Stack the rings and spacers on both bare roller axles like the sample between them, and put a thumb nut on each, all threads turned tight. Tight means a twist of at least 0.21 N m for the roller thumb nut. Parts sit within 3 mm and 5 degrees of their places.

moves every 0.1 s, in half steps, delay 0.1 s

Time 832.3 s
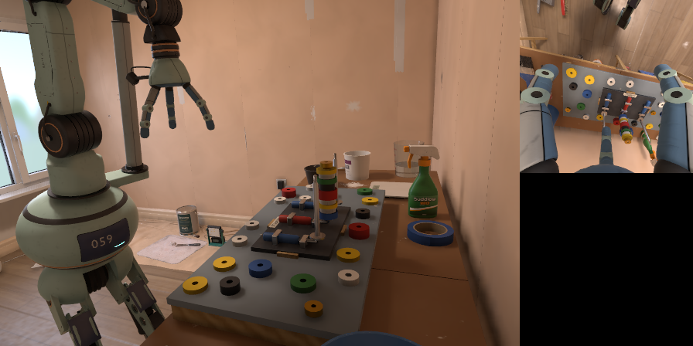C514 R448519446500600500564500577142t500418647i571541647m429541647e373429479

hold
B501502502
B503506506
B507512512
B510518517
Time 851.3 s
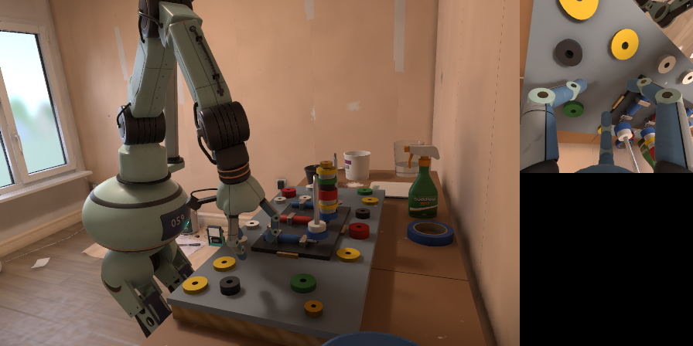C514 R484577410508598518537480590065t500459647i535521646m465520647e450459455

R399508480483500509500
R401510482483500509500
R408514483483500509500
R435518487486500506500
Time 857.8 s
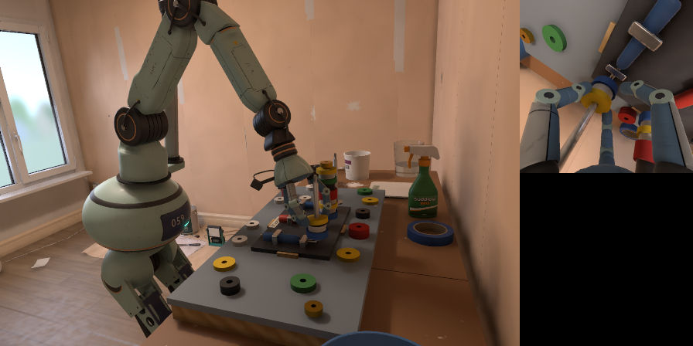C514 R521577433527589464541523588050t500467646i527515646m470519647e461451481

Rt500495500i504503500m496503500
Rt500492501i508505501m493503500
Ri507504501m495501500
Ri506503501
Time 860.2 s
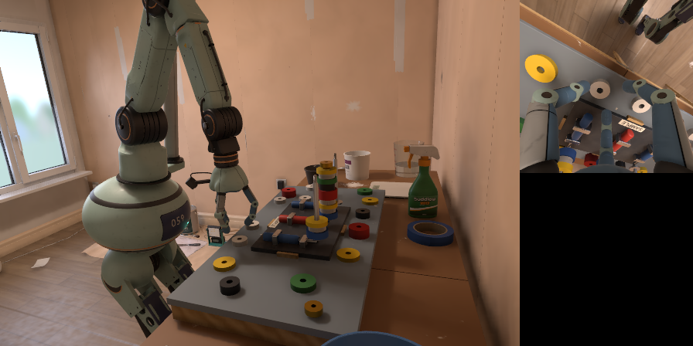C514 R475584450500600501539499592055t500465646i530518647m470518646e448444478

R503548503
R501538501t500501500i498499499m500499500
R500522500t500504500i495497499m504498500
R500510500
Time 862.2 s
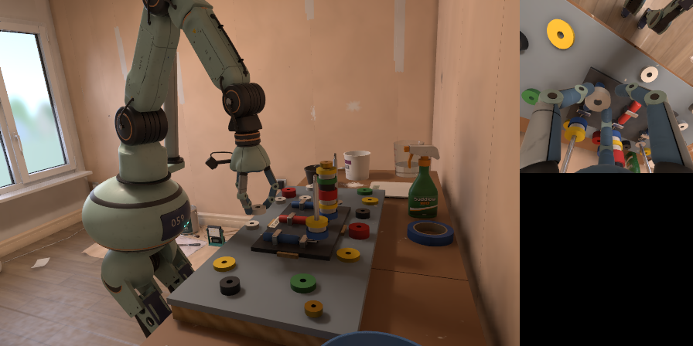C514 R493566443500600500539500592038t500471646i521512645m475514646e447442483

R566430475t500506499i496498499m506495498
R567430476
R566430475
R565430473t500503499i501500500m503495498
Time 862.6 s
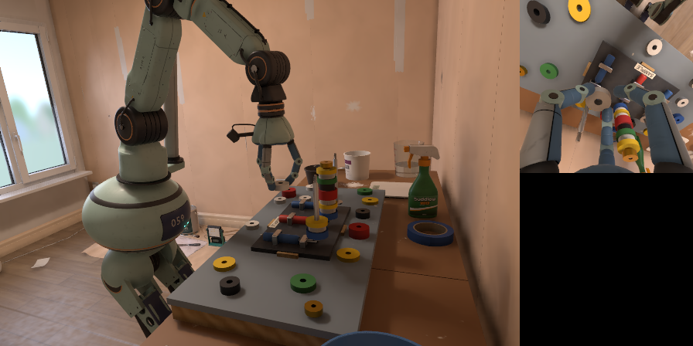C514 R507550438500600500539500592034t500472647i517510645m477515646e449443483

R566430475i502501501m502495499
R560446478t500502499i503502501m501496499
R549472481t500502499i503502501m500497499
R532500487m500497500
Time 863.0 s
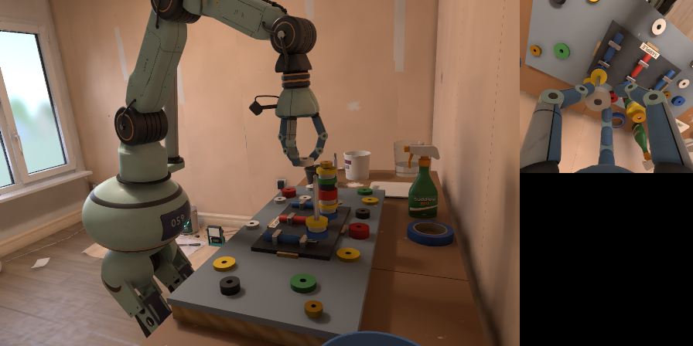C514 R520539433500600500539500592037t500471646i520512645m475515646e454447480

R517524494t500501500i502501501m501498500
R504526499t500502500i500499500m504497499
R500512500t500503499i499499499m505496498
Rm504497498
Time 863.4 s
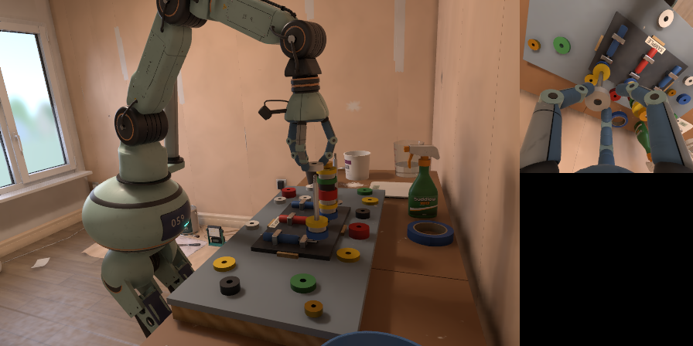C514 R522543432500600500539500592038t500471647i521512646m475515647e456449479

Rt500503499m502497499
Ri501501501
R500510500i500500501
R500524500t500503499m503496499
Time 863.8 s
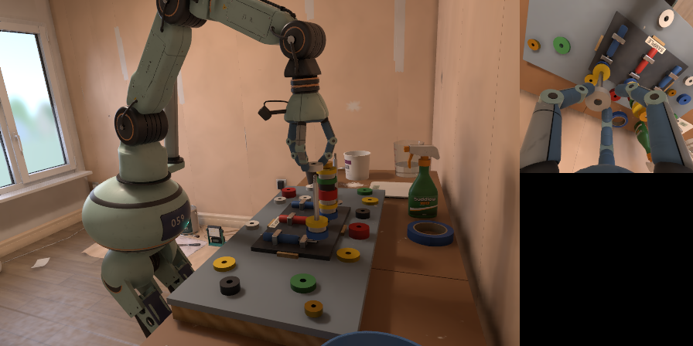C514 R522543432500600500539500592038t500472646i521512646m476515646e456449479

R501538499
R500548500m502497500
R499552501491500494500t500502500i501501500
R497552503479500485500m501497499
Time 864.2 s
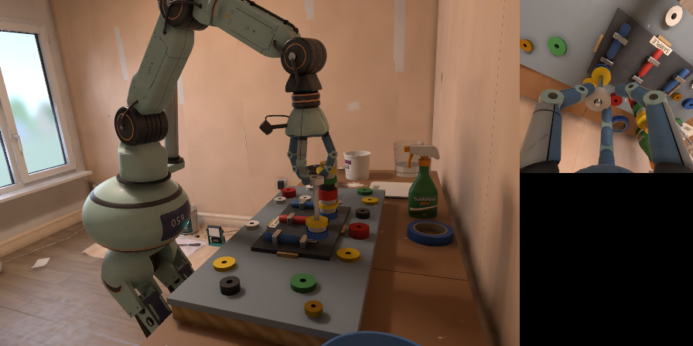C514 R522553432501600498539501592038t500472646i520511646m475515647e458451478

R494552503470500476500t500501500
R493556504464500474500i501501500
R494552503468500475500m502497499
R497538503477500481500m503497499
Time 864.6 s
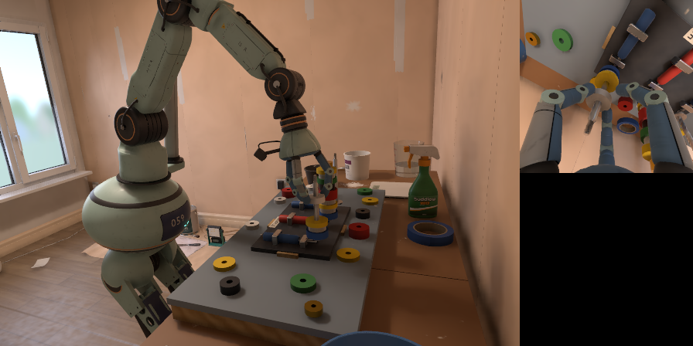C514 R522564432517596477540514591039t500472647i521512646m474516647e456448481

R496530501481500485500
R497530503483500489500
R499530504489500492500
R500528503m502498500
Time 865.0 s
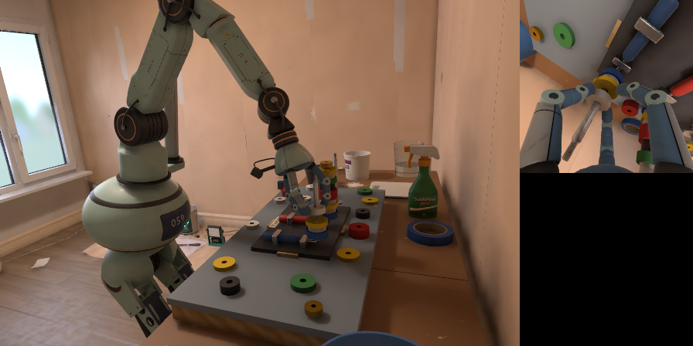C514 R521570432527590465541522588039t500472647i522513646m474516647e457448483

R500520500m501499500
R499512499t500500499m500501500
Rt500498500i502501500m498502500
R500500500t500495500i504503500m496503500
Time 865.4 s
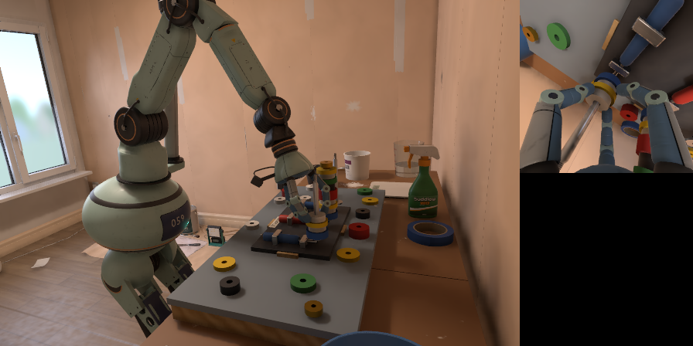C514 R522574432528589464542523588041t500471646i522513646m474517647e459450482

Rt500492500i509505500m493503499
Rt500494500m496501499
Rm498500500
R499492501501498501500t500495500i507503500m496502500
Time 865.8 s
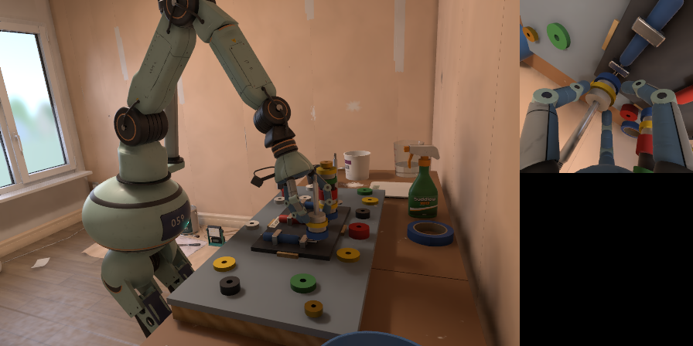C514 R522574432528589464542523588056t500464646i530518646m469519646e459450482

R493476507501494504500m496502500
R485454516500488508500
R479428527502482513500
R475410534503476514500
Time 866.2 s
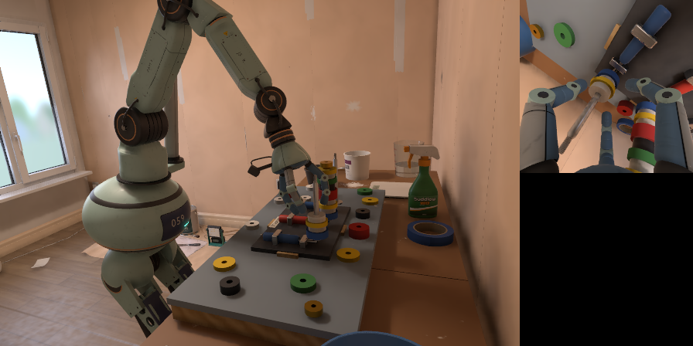C514 R519565436525591467533524591065t500460646i535520646m465521646e453444486

R474404539505474515500
R486412534503474517500
R519432524506472517500
R555454512506472517500
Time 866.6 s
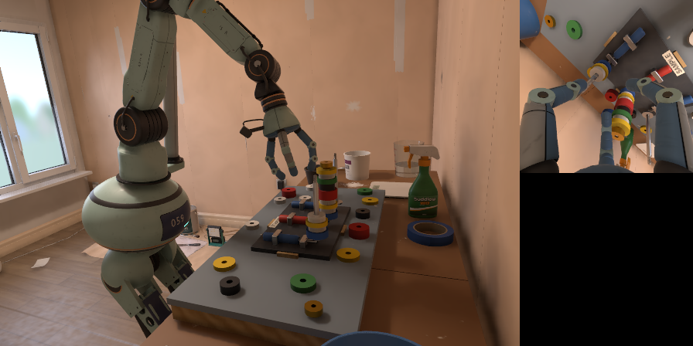C514 R517546443520594474511524596065t500460646i536520646m465521646e442437493

R586474500505474515500
R603484494506472514500
R607488493506472514500
R605490493506474511500
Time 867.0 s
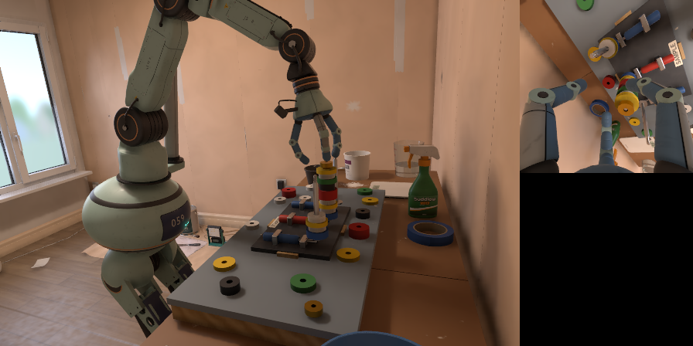C514 R534542443514597481491520598065t500460646i536520646m465521646e452443489

R599498493506474508500
R582516493506472508500
R552552495507472510500
R525582497507472510500
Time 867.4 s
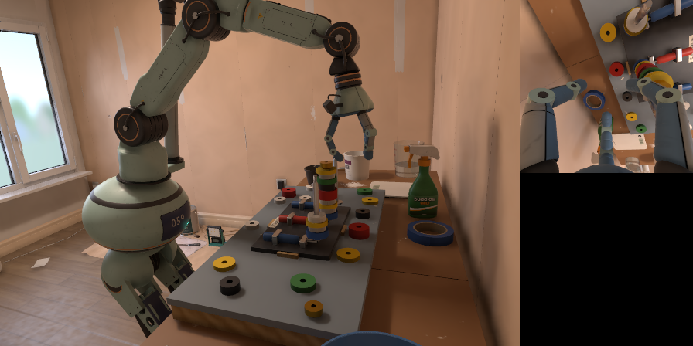C514 R554546442508599489467513594065t500460646i536520646m465521646e473461482

R510598498507472507500
R503604500507472507500
R499606499509474508500
R499600499507476507500
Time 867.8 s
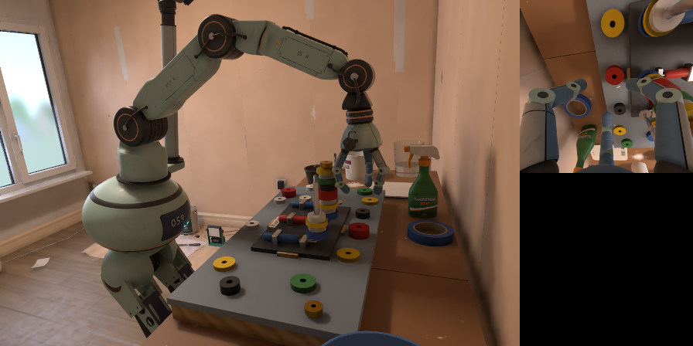C514 R555568442502600497448504585065t500460646i536520646m465521646e481474477

R499576499506480506500
R500548500504488501500
R500520500503496500500
hold
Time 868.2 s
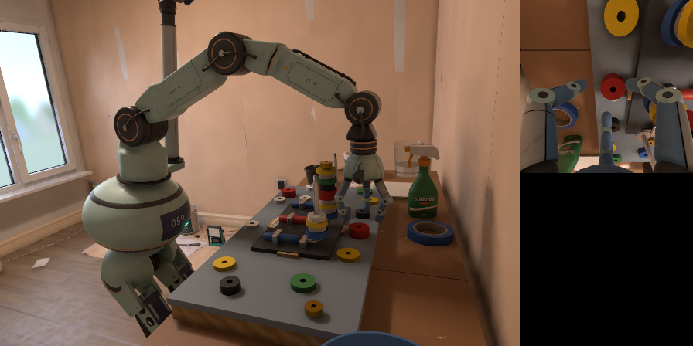C514 R555580442500600500440500580065t500460646i536520646m465521646e484481475

hold
R501524499
R504546499
R504546499
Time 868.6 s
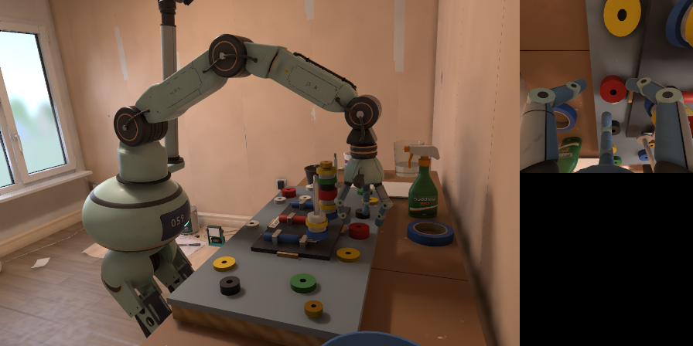C514 R555583442500600501440499580065t500460646i536520646m465521646e485483475

R501532499t500505500i496498500m504497500
R500516500
R500508500t500505500m504497500
Rt500504500i496498500m504498500
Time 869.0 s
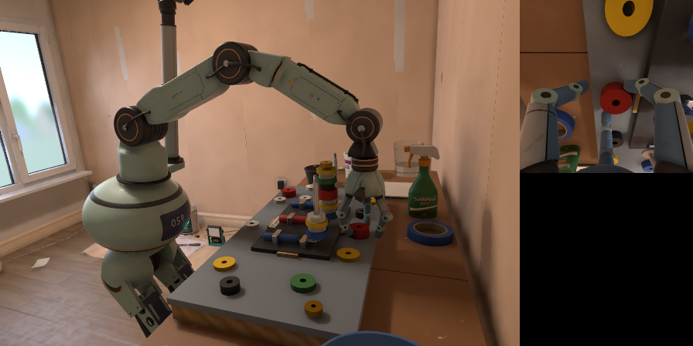C514 R556589441500600501440499580058t500464646i533518646m468518647e486487474

hold
Ri498500500
Rt500504499i495497499m506497498
Rt500506498i492496498m509495497
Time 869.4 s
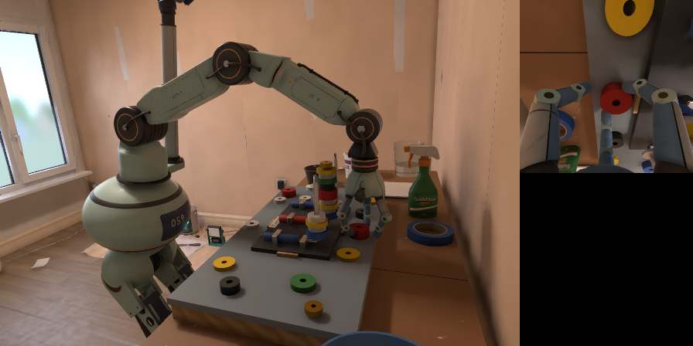C514 R556589441500600500440500580051t500468646i530517646m471517646e486487474

hold
Rt500497501i498501501m500501501
R500488500500502500500
R500468500500508500500m501503501
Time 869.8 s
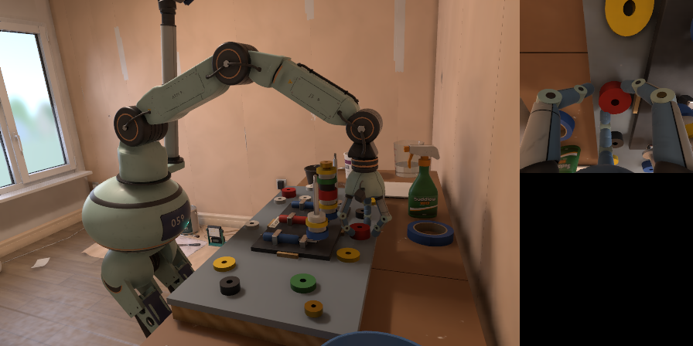C514 R556589441500600500440500580049t500470646i530516647m471515646e486487474

R500442500500518500500i497500500
R500414500500526500500
R500396500500532500500i496500499
R500392500500534500500m503500499
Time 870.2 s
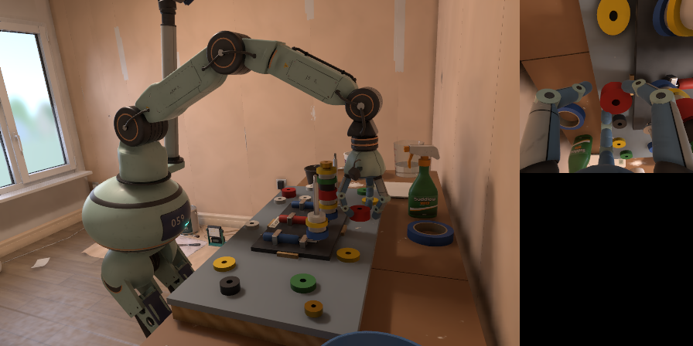C514 R556574441500600500453500588051t500468646i530517647m470517647e484481475

R493396496501534501500
R477410486501532501500i496499499
R454424475499532501500m504499499
R430438463499534501500
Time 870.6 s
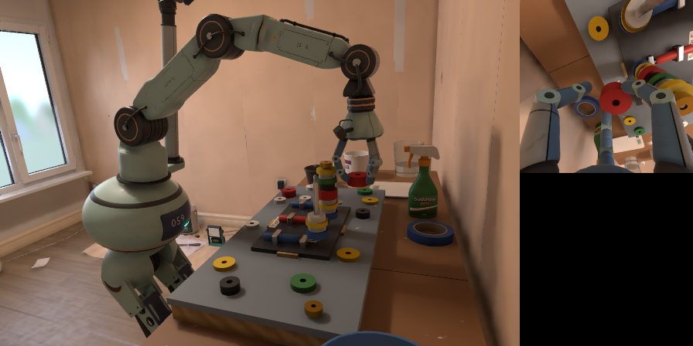C514 R552553440501600500476500597051t500467646i529517647m470517647e478471477

R417446456501534501500m505499499
R416450455501532501500
R417456456501532501500i495499498
R422466460501534501500m505499499
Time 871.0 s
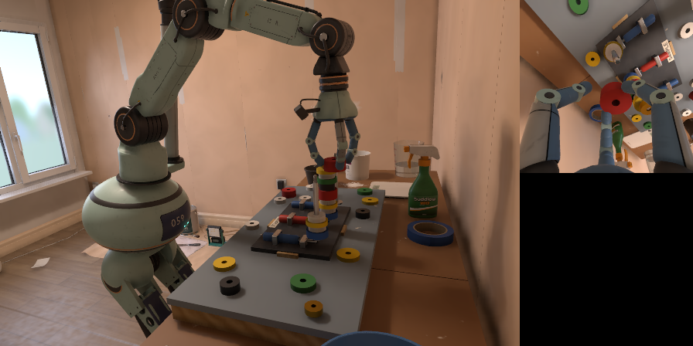C514 R532540429501600500505500600051t500467646i529517647m470517647e463455476

R439484468499530501500m506499499
R466504481499522501500i495499499m506498499
R486514492501512501500
Rm506498499
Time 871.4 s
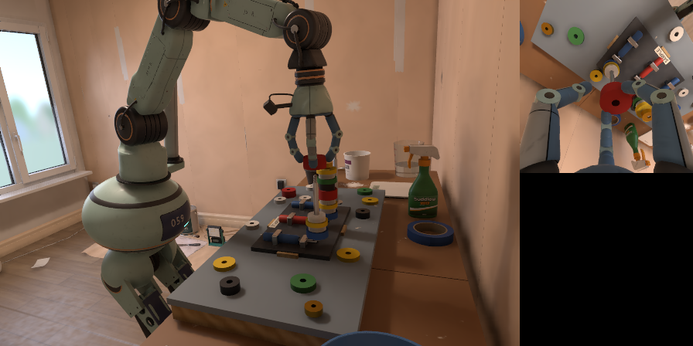C514 R523540425500600501522499598051t500467646i529517646m471516647e458452475

hold
Rm507499498
hold
R500502500i494498499
